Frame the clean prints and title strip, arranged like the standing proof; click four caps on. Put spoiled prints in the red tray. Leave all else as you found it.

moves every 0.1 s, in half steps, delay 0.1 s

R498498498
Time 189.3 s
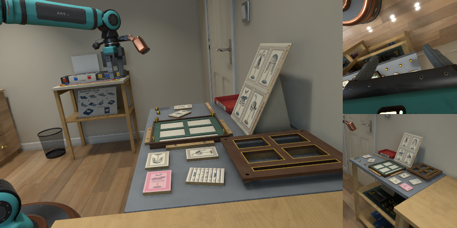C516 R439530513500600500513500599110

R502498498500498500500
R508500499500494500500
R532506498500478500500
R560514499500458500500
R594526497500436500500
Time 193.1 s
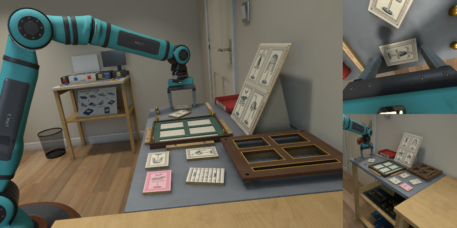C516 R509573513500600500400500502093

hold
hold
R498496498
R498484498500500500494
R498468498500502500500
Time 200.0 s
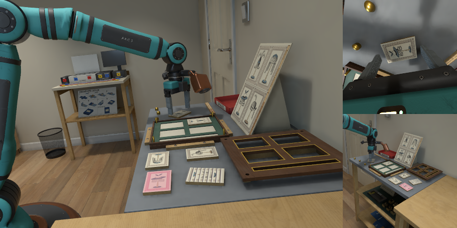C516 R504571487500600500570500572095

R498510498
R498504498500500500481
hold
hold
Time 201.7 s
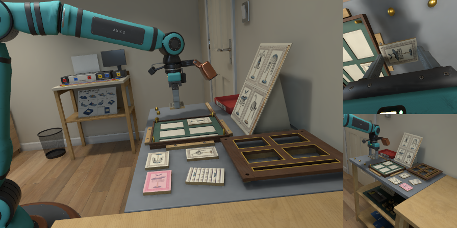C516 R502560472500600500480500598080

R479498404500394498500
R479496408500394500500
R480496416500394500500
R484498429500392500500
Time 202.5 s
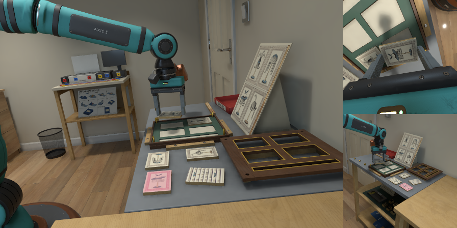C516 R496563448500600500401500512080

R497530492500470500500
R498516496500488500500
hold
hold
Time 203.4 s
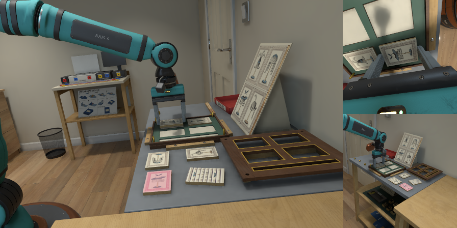C516 R496569447500600500400500498080

R498506500
R498504500
hold
R498500498
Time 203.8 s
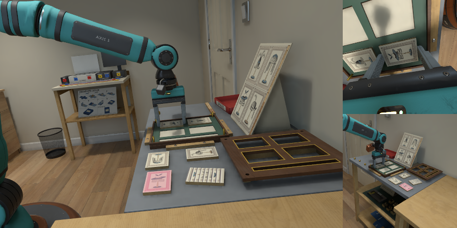C516 R496570447500600500400500498080

hold
hold
R498500498500500500510
R500500498500500500508
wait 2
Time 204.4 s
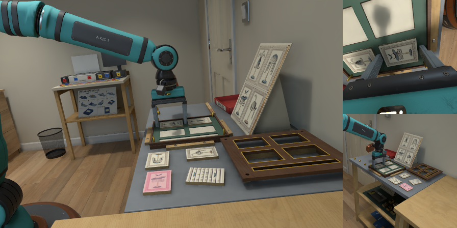C516 R496570447500600500400500498088

R498490500
R498476500
R505456507
R514440518
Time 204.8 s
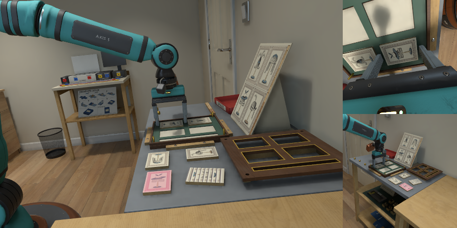C516 R496567448500600500400500498088

R535444542
R557462572
R578484596500500500460
R590494610500500500460
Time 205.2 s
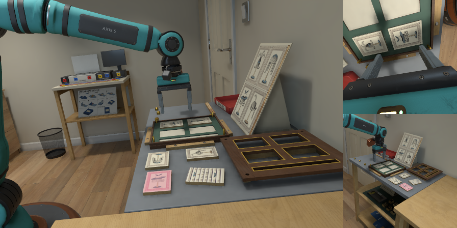C516 R505560458500600500400500498078

R594498618502500500460
R597496620502500500474
R594498618
R594498616
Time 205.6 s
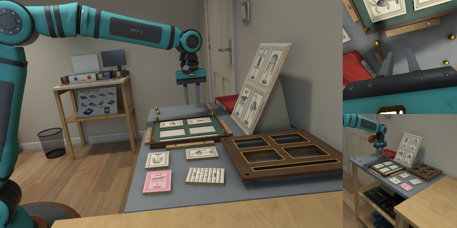C516 R523560479499600500400499498030

R585504607
R573514590
R552522562
R528526535
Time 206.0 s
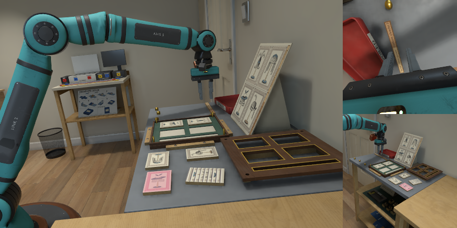C516 R536563496499600500400499498030

R512520515
hold
hold
hold
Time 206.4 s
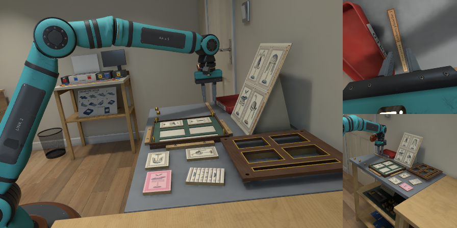C516 R538566498500600500400500498030

hold
R498510498500502500500
R498522498
R498532498
R498530498500500498500
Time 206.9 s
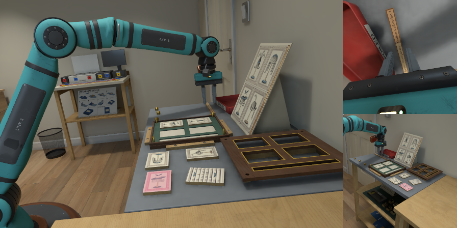C516 R538569498499600500400499499030

R498524498
R498516498
R498510498
R498504498500500500481
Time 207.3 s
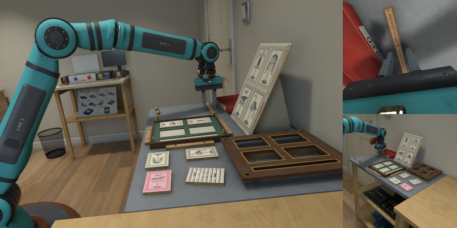C516 R538573498500600500400500499030

hold
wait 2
R498494498
R498484498500500500494
R498468496
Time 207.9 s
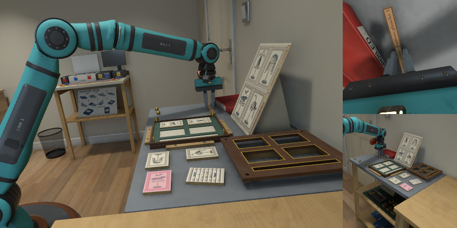C516 R538573498500600500400500499015

R494442485500504500500
R488424465500510500500
R474432433500520500500
R464454403500534500500
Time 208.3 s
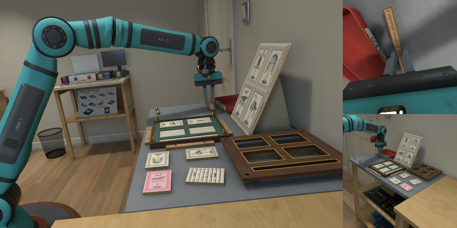C516 R537564494500600500400500502015

R455478378500552500500
R452490367500568500500
R451496361500582500500
R451498359500594500500
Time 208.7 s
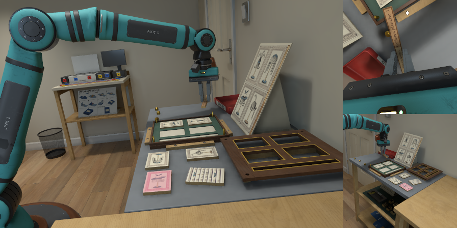C516 R529560474500600500406500535015

R449498357498600500500
R449498357498602500500
R449496357498600500500
R449496359498594500500
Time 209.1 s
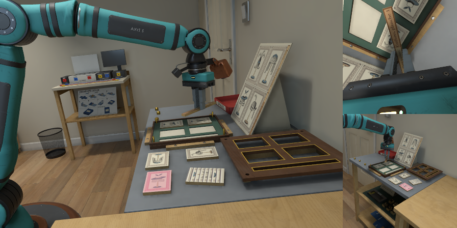C516 R521560449500600501443499582015

R449498359498580500500
R452504365498564500500
R458520384498546498500
R467534409498532498500
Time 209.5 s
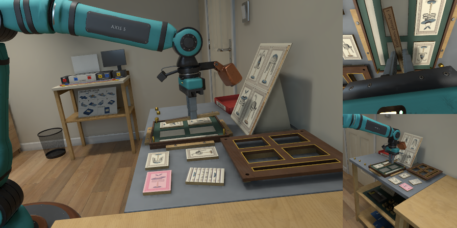C516 R512561425500600501487499599015

R479538444498518500500
R491532471
R497518488
hold
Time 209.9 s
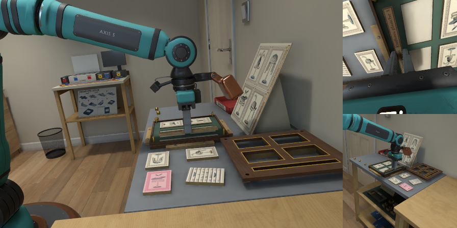C516 R509567415500600500498500600015

hold
hold
R496502502
R496506502
R496510502
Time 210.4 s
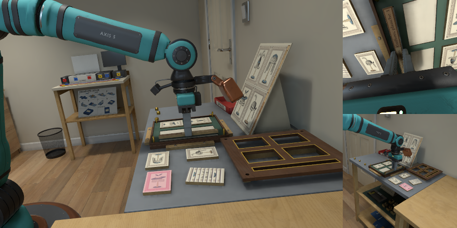C516 R509568415500600500498500600015

R498508500
R498506500
R498504498
hold
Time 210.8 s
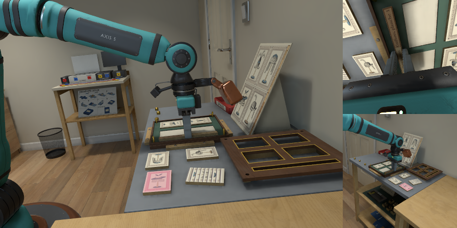C516 R509570415500600500498500600015

hold
R498500500502500498510
R498500500500500498509
hold
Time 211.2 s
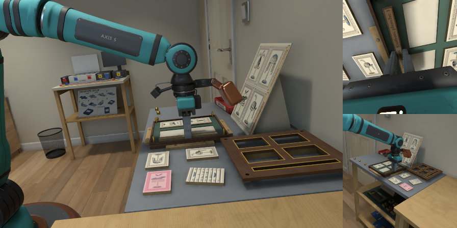C516 R509570415500600500498500600025

R498498500500500500500
R498492500
R498478500
R493460493
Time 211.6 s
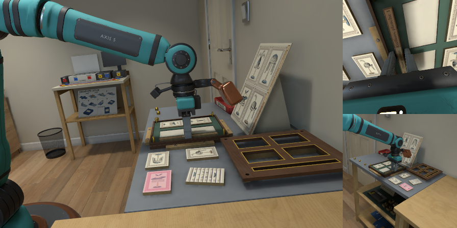C516 R509570415500600500498500600024

R484440482
R467442458500502500500
R446458432
R427480408500504500540
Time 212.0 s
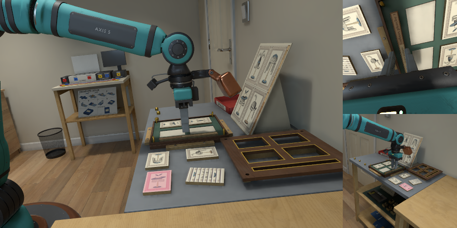C516 R506561411500600500498500600024

R415494395500504500540
R418504399500504500540
R432516415498502500537
R451526439
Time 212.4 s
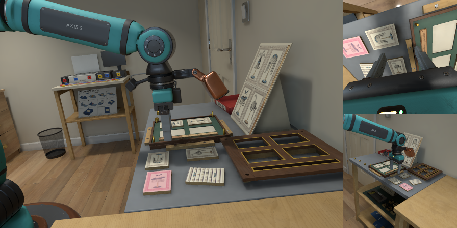C516 R492561394500600501501499600086

R472528465498500500500
R486522484
hold
hold
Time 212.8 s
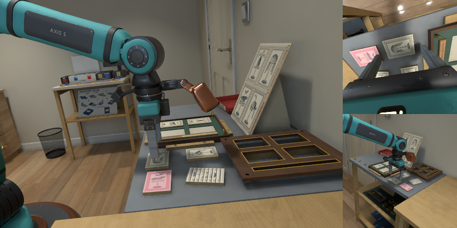C516 R487565387500600500501500600095

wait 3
R498498502
hold
R500498502
hold
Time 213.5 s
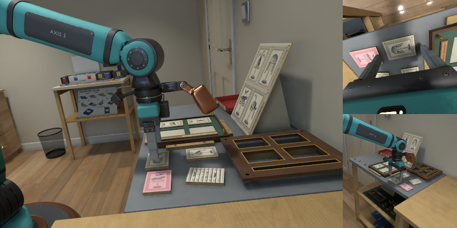C516 R487566387500600500501500600095

hold
hold
R498510500
R498522500
R498532500
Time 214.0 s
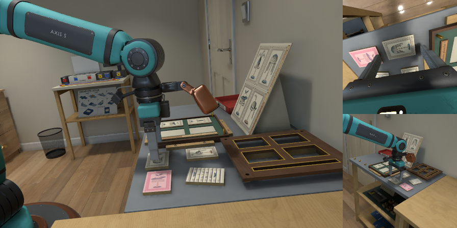C516 R487567387500600500501500600095

R498532500
R498526500
R498516500
R498508500
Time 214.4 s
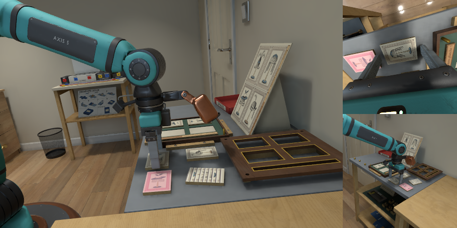C516 R487572387500600500501500600095

R498504500500500500481
hold
hold
hold
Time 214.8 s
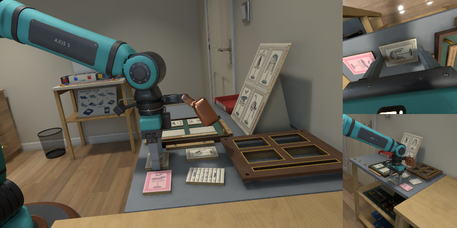C516 R487573387500600500501500600080

R498496502
R498482502500500500494
R500464504500496500500
R510438515500478500500
R524424531500454500500
